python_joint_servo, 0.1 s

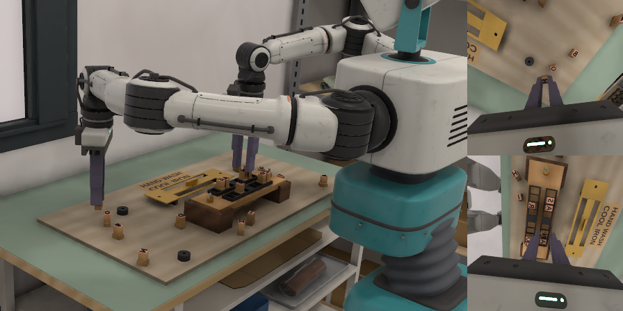R joints 104 11 -103 90 103 -81 -19, 442 -1 107, 0 0 -100, 100 10 0, 27. L joints 92 42 -98 67 94 -84 -111, 576 326 62, 0 -1 -100, -70 71 -1, 15. Torso joints 358. Base. Camera -451 1110 615, 61 -73 -32, -75 -66 8
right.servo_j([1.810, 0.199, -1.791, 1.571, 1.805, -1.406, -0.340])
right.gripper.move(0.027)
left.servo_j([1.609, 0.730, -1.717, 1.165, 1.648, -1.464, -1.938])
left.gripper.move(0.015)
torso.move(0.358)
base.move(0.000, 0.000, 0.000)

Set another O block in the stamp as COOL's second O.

right.servo_j([1.823, 0.244, -1.796, 1.584, 1.814, -1.411, -0.470])
left.servo_j([1.690, 0.744, -1.733, 1.330, 1.681, -1.513, -1.652])
left.gripper.move(0.008)
